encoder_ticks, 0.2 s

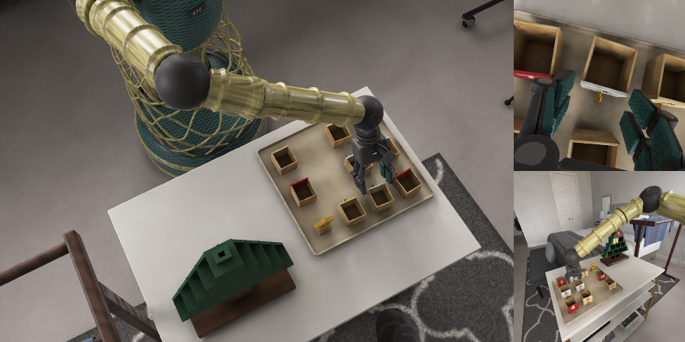R joints 112 5 50 86 -91 -56 97, 867 90 51, 42 -12 -90, -28 -96 0, 66. Torso joints 536. Base. Camera 1206 -472 1491, -36 21 -91, 62 78 -6
3324,2102,2612,3026,1010,1408,3155,66,536,0,0,2048

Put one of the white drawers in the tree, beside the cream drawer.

3315,2100,2607,3024,999,1414,3164,66,537,0,0,2048
